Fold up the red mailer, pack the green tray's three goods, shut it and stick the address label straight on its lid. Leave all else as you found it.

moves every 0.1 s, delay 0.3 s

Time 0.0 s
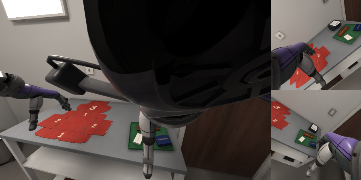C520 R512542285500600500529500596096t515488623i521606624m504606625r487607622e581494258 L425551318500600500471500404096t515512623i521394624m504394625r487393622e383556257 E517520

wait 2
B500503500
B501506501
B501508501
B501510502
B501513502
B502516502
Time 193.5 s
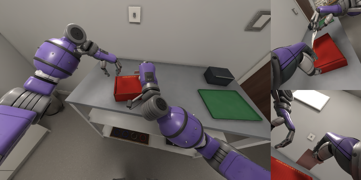C548 R506564341493550586496414550000t515541624i521551625m504552625r487549621e572593258 L471576349503600499404503474034t515478625i521429626m504429625r488428622e420557284 E500548

hold
R500501500 L501501500
R499509499500502500500 L509504497
R499518498500504500500 L519509492
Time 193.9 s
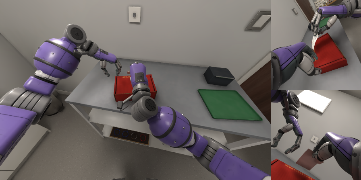C548 R501564340492550586495413550000t515541624i521551625m504552625r487549621e570593259 L471576349503600499404503474034t515478625i521429626m504429625r488428622e420557284 E500548

R499520496 L524511490
R500519495499501500500 L524511490
R501517492497500500500 L515507494
R501518490495500500500 L506503498
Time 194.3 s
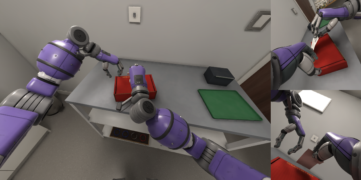C548 R501569340495550586496413550000t515541624i521551625m504552625r487549621e568595255 L476578347503600499404503474034t515478625i521429626m504429625r488428622e422560284 E500548

R501519490493500500500
R501520491491500500500
R501520495491500499500
R500518499493500499500
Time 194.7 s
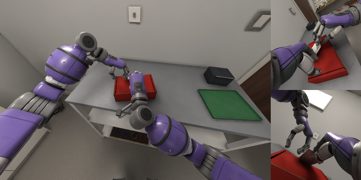C548 R501576337495553584497415553000t515541624i521551625m504552625r487549621e569596252 L482581345503600499404503474034t515478625i521429626m504429625r488428622e423562284 E500548

R500512501496501500500t499509496r500498499
R500505501498501500500
R500501501499500500500m501499499r501496498
hold
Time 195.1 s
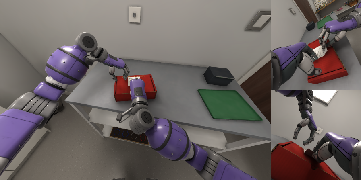C548 R501585334495563577496423563000t515540624i521551625m504552625r487550622e569597250 L482581345503600499404503474034t515478625i521429626m504429625r488428622e423562284 E500548

hold
L516501501
Rm500500501 L532503502
L538504502500501500500
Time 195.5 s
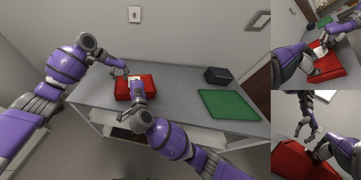C548 R501585334496564577496423564000t515539624i521550625m504552625r487550622e569597250 L482581345503600499404503474034t515478625i521429626m504429625r488428622e423562284 E500548

L534505501
L528507501
L522510500
L512510500
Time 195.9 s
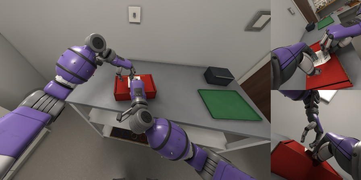C548 R501585334496564577496423564000t515539624i521550625m505552625r487550622e569597250 L492582346503600499403503474034t515478625i521429626m504429625r488428622e429562286 E500548

L504511500
L501512500
Rt500508497i499496498 L500512500
Rt500503499i500499499r500499499 L500513500
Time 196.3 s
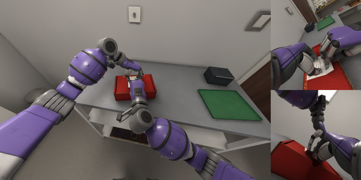C548 R501585334496564577496423564000t515539624i521550625m505552626r487550622e569597250 L501586346503600499403503475034t515478625i521429626m504429625r488428622e436564288 E500548

Rt500499500i500501500m500501500r500501500 L499513500
Rt500499500i500501500m500502500
Rt500498500i500502500m500503500r500502500
Rt500498500i500503500m500503500r500503500 Lt499498500
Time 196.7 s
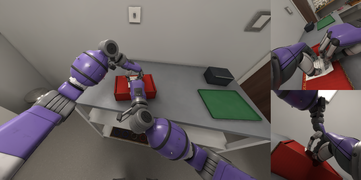C548 R501586335496564577496423564000t515539624i521551625m505552626r487551622e569597250 L502587346503600499403502475035t515479624i521429626m504429625r488428622e436564288 E500548

Rt500494500i500508500m500507500r500508500
Rt500493500i500508500r500509500
Rt500492500 Lt499498501
Rt500492501
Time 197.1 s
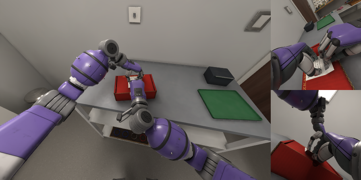C548 R501586334496564577496423564003t515536624i521554625m505556626r487553622e569597250 L502587346502600499403502475035t515478624i521429626m504428625r488428622e436564288 E500548

Rt500492501 Lt500497500i500502499
Rt500492502 Lt499499500i500500499
L500513500500500499500i500499500
Rt500492502
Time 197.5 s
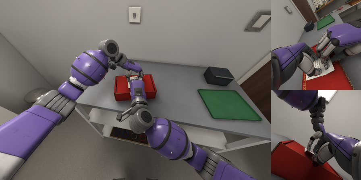C548 R501585335496564577496423564013t515533623i521561625m505561626r487561622e569597250 L502587346502600499403502474034t515478624i521429626m504428625r488428622e436564288 E500548

Rt500491501
R500503500
R500503498 Li500501500
R500502495t500491502 Lm499500501
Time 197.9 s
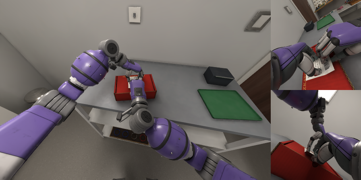C548 R501585335496564577496423564014t515532624i521561625m505561626r487561622e569597250 L502587346502600500403502474035t515479624i521428625m504429625r488428622e436564288 E500548

R500502494t500490502 Lt499498501
R500502493
R501503494 Lt499497501m500499501
R501503495
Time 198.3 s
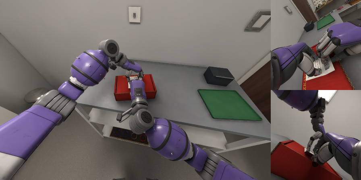C548 R501585333495564577496423564015t515531624i521561625m505561626r487561622e570598249 L502587346502600499403502474035t515479624i521429625m504429625r488428622e436564288 E500548

R501503495t499491502
R501503495
R500503495 Lt499497500
R500503495
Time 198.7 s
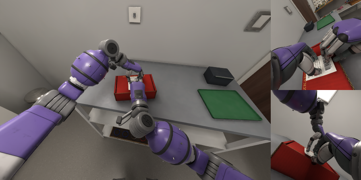C548 R502585331495564577497423564016t515530624i521561625m505561626r487561622e570598248 L502587346502600500403502474034t515478625i521429625m504429626r488428622e436564288 E500548

R501503495 Lt499497499
Rt501496501 Lm501499500
Rt500507499
Rt500510499 L499513500m501498500
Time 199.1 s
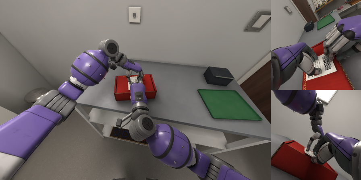C548 R502585328495564577496423564022t514524626i521561625m505561626r487561622e571598246 L502587346502600500403502474034t515478625i521429625m504429626r488428622e436564288 E500548

Lt499496500
hold
Rt500502499 Lm500499500
R500501502
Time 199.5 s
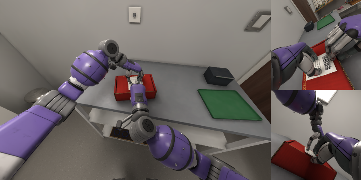C548 R502585327496564577496423564017t515529625i521561625m505561626r487561622e571598246 L502587346502600500403502474034t515478624i521429625m504429625r488428622e436564288 E500548

Lm499499500
R500501502 Lm499500501
hold
R500501502
hold
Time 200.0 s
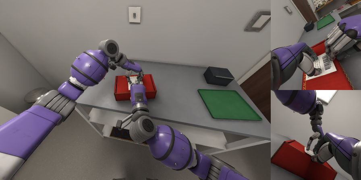C548 R502585328496564577496423564013t515532624i521561625m505561626r487561622e571598246 L502587346502600500403502474034t515478624i521429625m504428625r488428622e436564288 E500548

R503497503499499500500 L499508500
R508489504499498500500 L499499501
R515484507498496499500 L499492506t500496500
R523483511496493498500 L498491515t500499500
R526486514496491498500 L498496519t500502500
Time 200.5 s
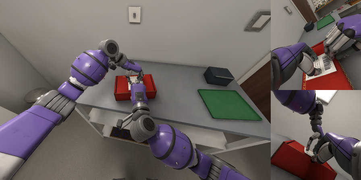C548 R503583328495565576495424565013t515532624i521561625m505561626r487561622e572598247 L502586346502600499403502475033t514476624i521429625m504428626r488428622e436564288 E500548

R523492515496492499500 L499503517t500503500m500501499
R519496515496494499500 L499509511
R518497515497494499500 L499511505
R510495513498493499500e530469518 L500508500
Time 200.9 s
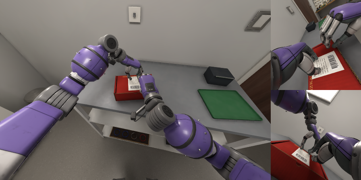C548 R512578333488569571486428568013t515532624i521561625m505561626r487561622e586590252 L501585352503600499403503475033t514476624i521429625m504428626r488428622e439560290 E500548

R500496508499494500500e534450533 L500504497
R506500507499497499500e536434537 L500501497
R509501506498499500500e529430533 L500497497t502501500
R507500505498498500500e518428531 L500494496t502501501
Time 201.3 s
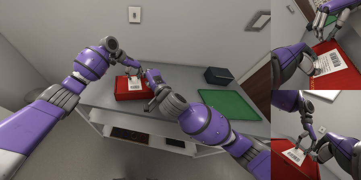C548 R516576338482571568479430568013t515532624i521561625m505561626r487561622e598575261 L501586354503600499403503475033t513477624i521429625m504429625r488428622e440560291 E500548

R510499506498499499500e510428526 L500492496
R513500508498499499500e504428521 L500495491
R515499510497497499500e499434514 L501499484
R515498511497497499500e501451505 L501501480
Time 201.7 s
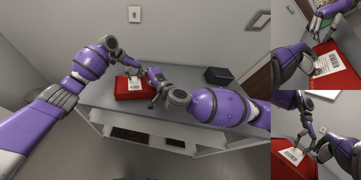C548 R520576341482573566477431569013t515532624i521561625m505561626r487561622e607546273 L501584352503600499403503475034t515478625i521429625m504429625r488428622e439560290 E500548

R515498511497496499500e505470496 L502501476
R516498513497495498500e507481492 L503502471
R517497514497494498500e509487489 L503504474
R518496514496494499500t500498500i500502500m499502499r500502500 L502507481
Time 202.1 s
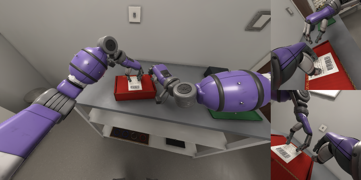C548 R526575345480575563473434570013t515532624i521561625m505561626r487561622e608525276 L502584344503600500403503474034t515478625i521429625m504429625r488428622e435564287 E500548

R521495515496494499500t500493500i500508500m499507499r500507500 L501509490
R524495515496492498500t500488500i500513500m500513500r500513500 L500512496
R534492515495490498500t500484500i500516500m500516500r501514500 L500510499
R544489515494488498500t500483500i500516500m500517500r500516500e512489480
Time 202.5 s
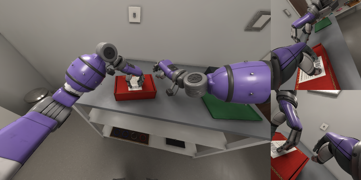C548 R533574350476578558467438571015t515531624i521562625m504562625r487563622e611521272 L503586336503600500403503474034t515478625i521429625m504429625r488428622e432568284 E500548

R550487513493486498500m500511500r500511500
R551487511492486497500r500507500 Lt501500499
R537493506494490497500e507513490 Le499504498
R517497503 Lt501500500
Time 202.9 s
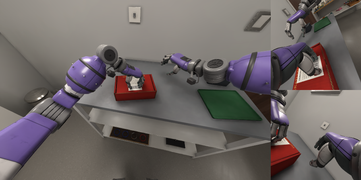C548 R551570357470584546451445568056t515512624i521582625m504583625r487582622e618517263 L503587336503600500403502474034t514478625i521429625m504429625r488428622e432569283 E500548

R503501500499499500500
Lt501499501
R499501501
R499500501
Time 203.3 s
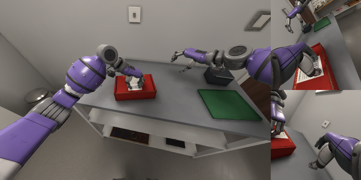C548 R561567358468587538444450566059t515509624i521584625m504584625r488585622e620521260 L503587335502600500403502474034t514478624i521429625m504429625r488428622e431569283 E500548

L499498501t502499501
L499485500500499499500t502501501i500498500m500498501r500499500
L492475501501497498500t501508500i500492500m500492500r500493500
L482475500501494498500t499513500i500487500m500487500r500487500
L469479500502491497500
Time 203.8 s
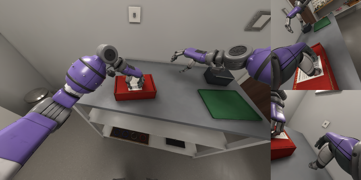C548 R561567358468587538444450566059t515509624i521584625m504584625r488585622e620521260 L502586335502600499403502474033t515478625i521429625m504429625r488428622e431567284 E500548

L459483500503488495500
L453485500503485495500
L454487499503485496500
L454487500503486496500
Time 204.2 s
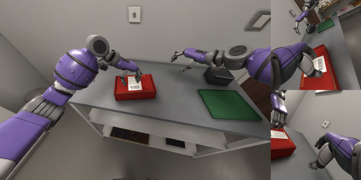C548 R561567358468586538444450566059t515509624i521584625m504584625r488585622e620521259 L493576335506600502407506464057t515489625i521417625m504417625r488416622e421566280 E500548

L453486500503486495500
L454486499503485495500
L454487499503485496500
L453487500503485496500
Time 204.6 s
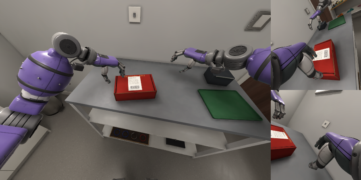C548 R561567358468586538444450566059t515509624i521584625m504584625r488585622e620521260 L473570335512599509417515446060t515491625i521416625m504416625r488415622e407566269 E500548

L454487500503486496500
L468490500503490497500
L487496500
L499500500
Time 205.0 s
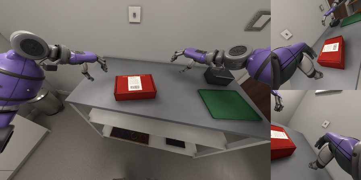C548 R561567358468586538444450566059t515509624i521584625m504584625r488585622e620521260 L456565335516597516431523431060t515491625i521416625m504416625r488415622e399565260 E500548

hold
L500500500
hold
hold
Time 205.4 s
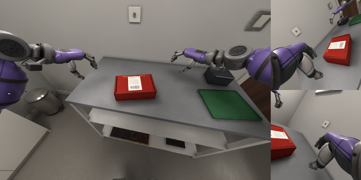C548 R561567358468586538444450566059t515509624i521584625m504584625r488585622e620521259 L447562335517596520438526426060t515491625i521416625m504416625r488415622e395563255 E500548

hold
hold
hold
hold
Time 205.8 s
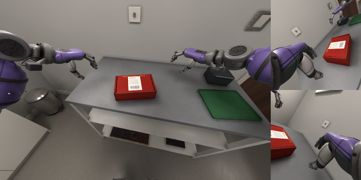C548 R561567358468586538444450566059t515509624i521584625m504584625r488585622e620521260 L447562335516597520438526426060t515491625i521416625m504416625r488415622e395563255 E500548

hold
hold
hold
hold
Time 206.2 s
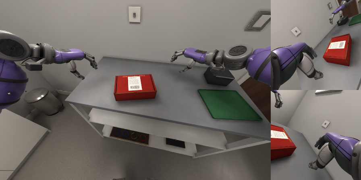C548 R561567358468586538444450566059t515509624i521584625m504584625r488585622e620521260 L447562335516597520438526426060t515491625i521416625m504416625r488415622e395563255 E500548

done
